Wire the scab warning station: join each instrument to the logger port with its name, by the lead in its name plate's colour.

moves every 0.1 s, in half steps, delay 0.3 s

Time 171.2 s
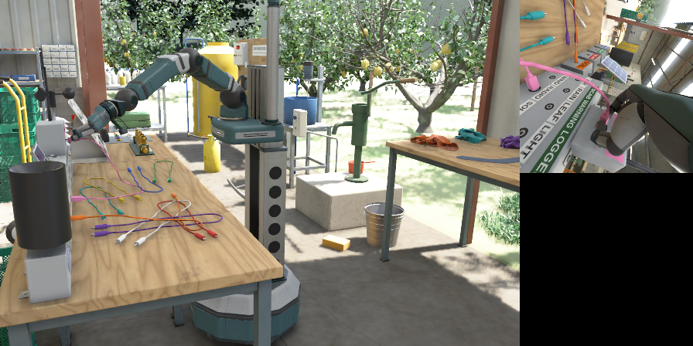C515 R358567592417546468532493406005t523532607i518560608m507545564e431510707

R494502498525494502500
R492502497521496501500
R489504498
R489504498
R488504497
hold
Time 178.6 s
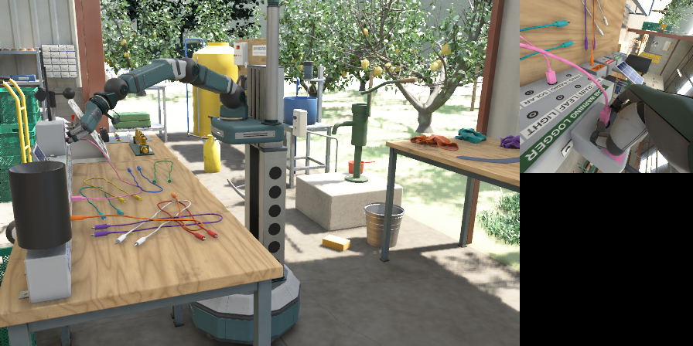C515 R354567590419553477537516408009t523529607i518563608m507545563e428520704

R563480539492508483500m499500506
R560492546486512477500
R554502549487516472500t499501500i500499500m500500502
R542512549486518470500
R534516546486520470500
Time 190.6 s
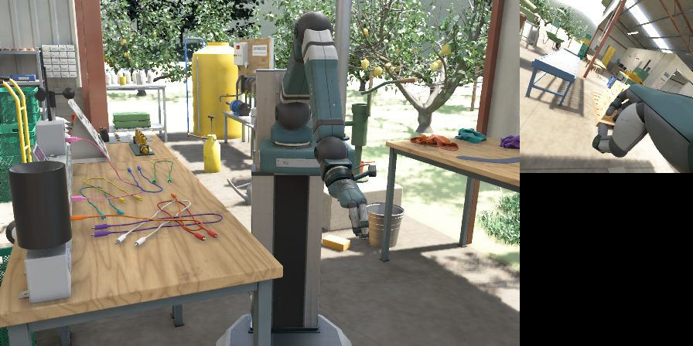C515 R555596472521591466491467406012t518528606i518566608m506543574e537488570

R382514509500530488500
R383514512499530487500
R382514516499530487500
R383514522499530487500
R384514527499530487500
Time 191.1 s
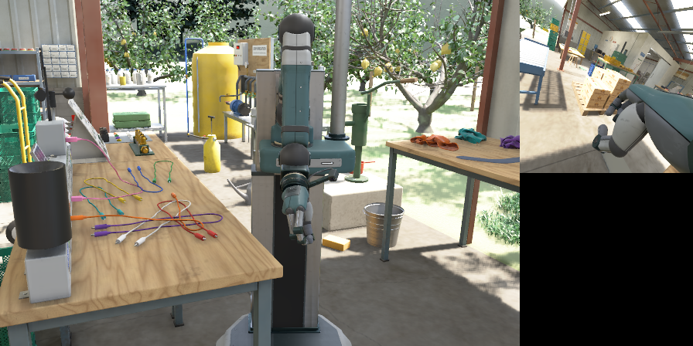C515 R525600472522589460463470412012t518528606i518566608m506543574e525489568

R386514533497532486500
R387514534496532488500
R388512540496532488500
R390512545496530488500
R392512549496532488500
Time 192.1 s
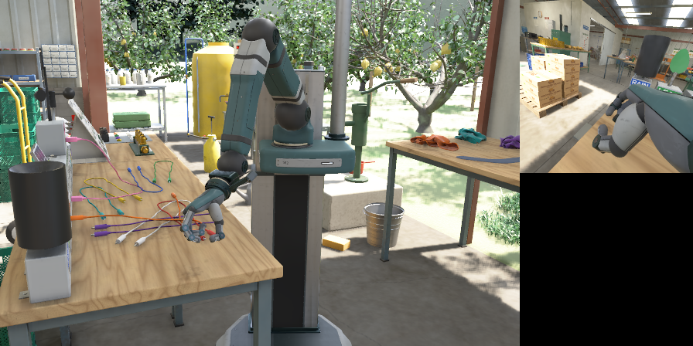C515 R470607489516581444417481448012t518528606i518566608m506543574e502492571

R407510573492532490500
R411512578492532490500
R413512582492532490500
R417512584492532490500
R423510586490532489500
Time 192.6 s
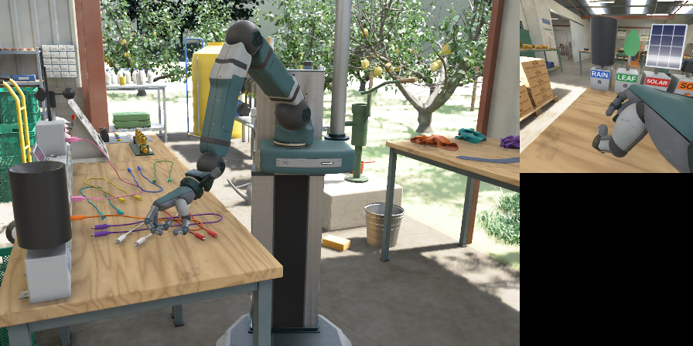C515 R446609506508576435404487474012t518528606i518566608m506543574e490493576

R429510587489532491500
R438508581491528492500
R446508572492524495500
R456506564493522496500
R463506557495518497500
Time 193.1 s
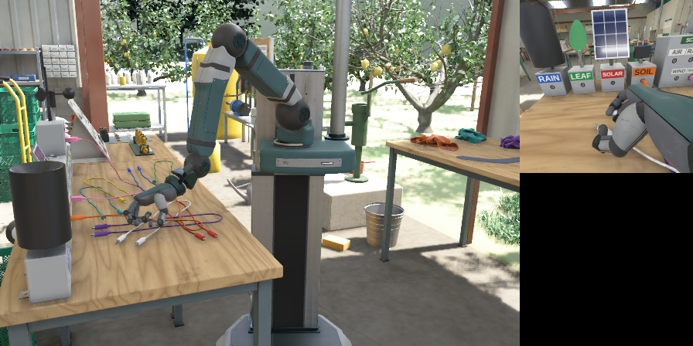C515 R427612527495570429400496502012t518528606i518566608m506543574e480495583

R477504535498512496500
R490502515
hold
hold
hold
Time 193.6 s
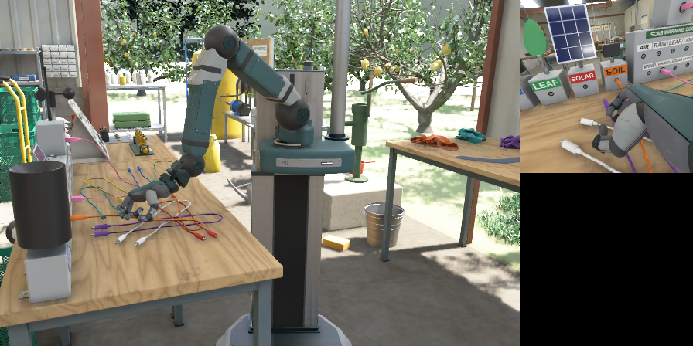C515 R418613539488567427401501517012t518528606i518566608m506543574e474496589

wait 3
R491506480500498500500
R483514460500496500500
R477520447500494500500
R476522449499494502500
R481526459499496502500
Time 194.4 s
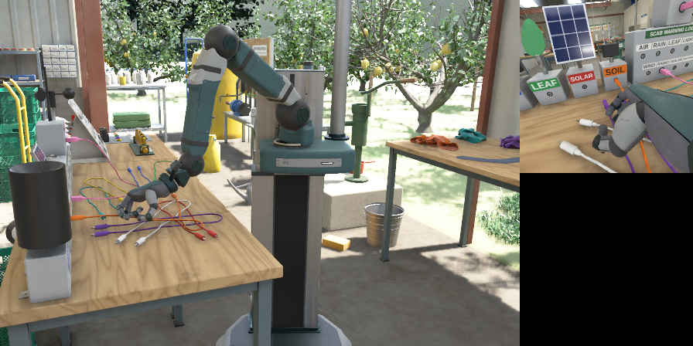C515 R417613538488567427401500517012t518528606i518566608m506543574e474496589

R488530475
R493530488500498500500
R498524496
R500514500
R502506501500500500500
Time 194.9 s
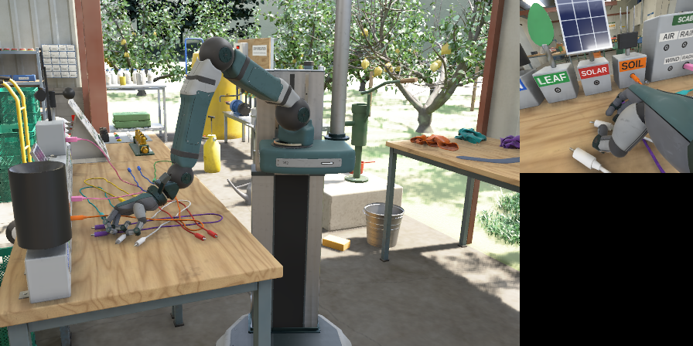C515 R412620527491567426401500513012t518528606i518566608m506543574e470505583

hold
Rt500505500i500495500
hold
Rt499500500i500495500
Ri500495500
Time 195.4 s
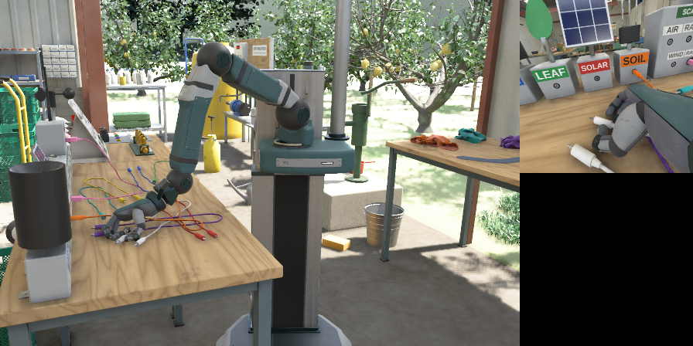C515 R412623527491567426401499512012t518528606i518566608m506543574e469507582

Ri500495500
Ri501495500
Ri501495500
Ri501495500
Rt500501500i500499499
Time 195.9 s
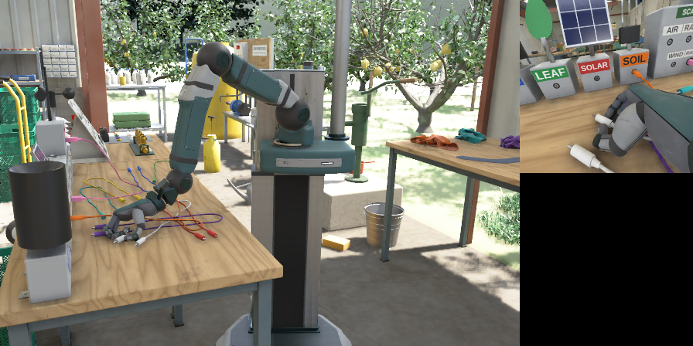C515 R412623527490567426401499512007t518530606i518559608m506543574e469507582

Rt500503499i500499498m500500499
Rt500506498i500497497m500500497
Rt500505498
Rt500505498i501494497m500500497
Rm500500497
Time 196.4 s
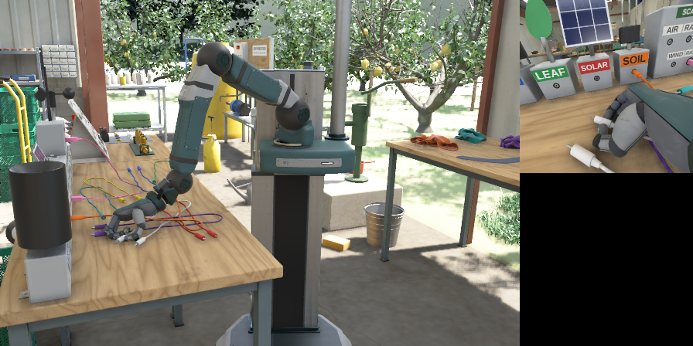C515 R412623527491567426401500512005t518530606i519556608m506544574e469507582

Rt499503498i501494497m500500497
Rm500500497
hold
R500500500t500506497i502491495m500500497
R498480499t501515491i504483488m500500497
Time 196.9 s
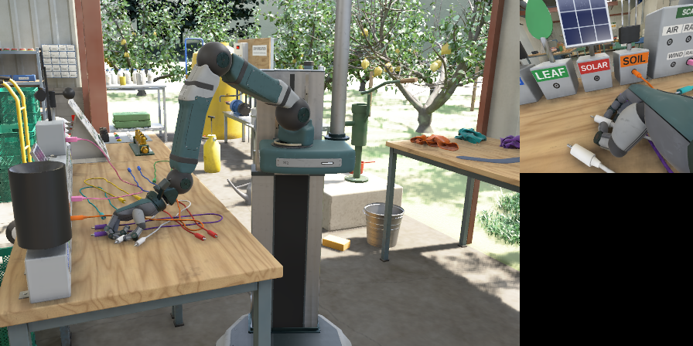C515 R412623527491567426401500512003t519533606i518557608m506545570e469507582

R503456499t502525483i506475480
R522432507t503527481i506473478m500500497
R546424518498498499500t503523485i506476482
R571432530t502520487i505479484m500500497
R585446538498498496500t502518489i505481486m500500497
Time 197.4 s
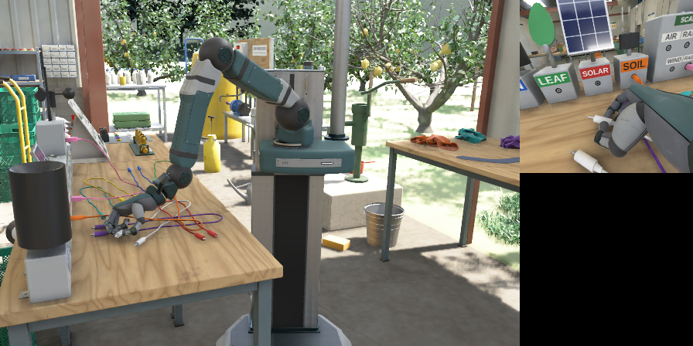C515 R412617527491567426401500512002t518534606i519556608m506545566e471504584

R587454549495502492500t502520486i505478483
R578458560492508490500t503523484i506476480
R552466567487516487500t503526481i507474477
R525476569485524483500t504528478i508472474
R500484562484528480500m500500501
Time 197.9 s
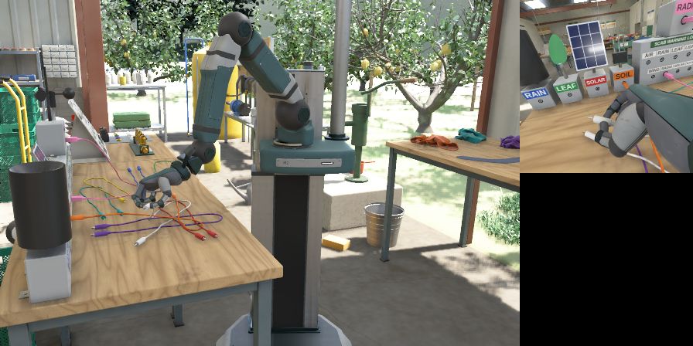C515 R430602537493565424401504513001t518534607i518556609m506545562e483487591

R488490559484530480500
R477494557483530482500t503525481i507474477
R471496555482532484500t502522484i506476480m500500499
R468498553482532484500t502518488i505479484m500501498
R468498553482532484500t501515490i504482487
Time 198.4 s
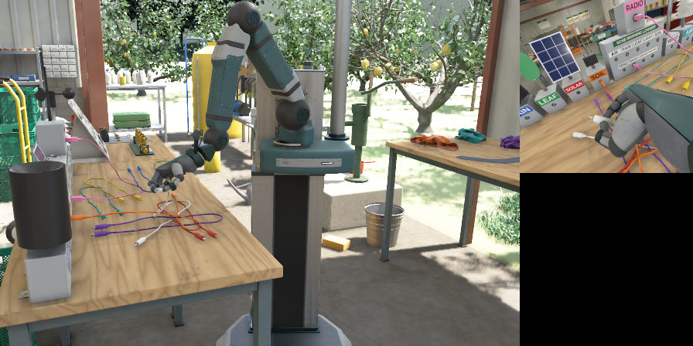C515 R434596553484556418408521532001t518535607i518556609m506545563e489479600

R465500554484532485500t501512492i504484489
R463502553484530485500m500499501
R459504552483532486500
R456504553483532486500t501515491i504483488
R450506551482532488500t502518489i505480486m500500501
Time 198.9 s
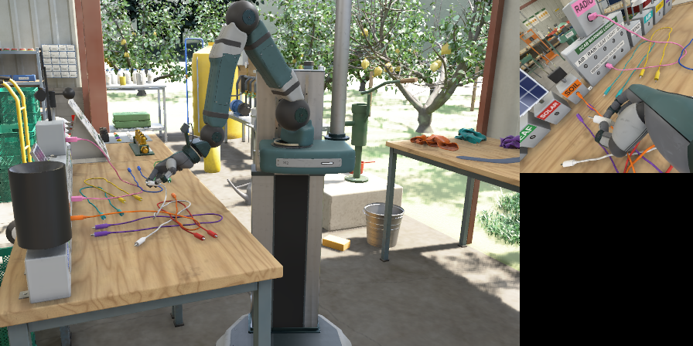C515 R425595566469546417424540551002t518534607i518556609m506546561e488478606

R443510547482532488500t502520486i505478482
R426518537483530489500t503523484i506476480
R409526529485526490500t503526481i507474477
R401532509490518493500t504528479i508472474
R398538491493512496500
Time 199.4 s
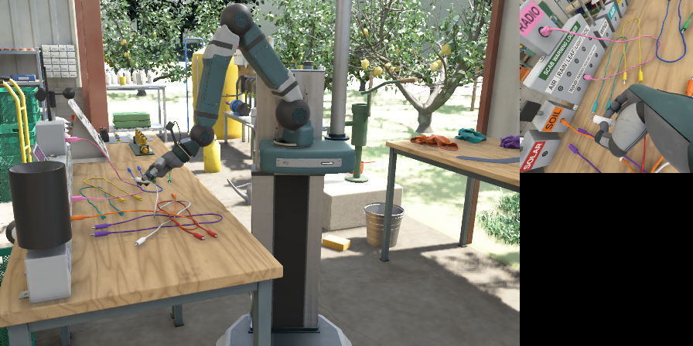C515 R412597578451537421445557561001t518534606i518556609m506545562e483480610

R402544479497506498500
R407546478498504499500
R419544478498502499500
R432542480
R450536482
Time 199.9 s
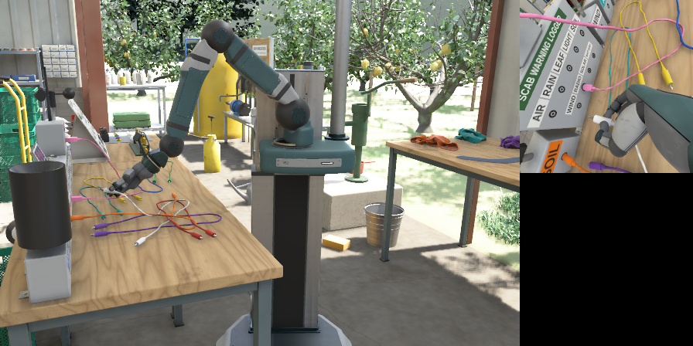C515 R387606576443534425456564562001t518535607i518556609m506545562e469491609

R464530489
R480516494t503526480i507473475
Rt502523483i506475479m500500499
R500500500t502519487i505478483m500501497
Rt501516490i504481486
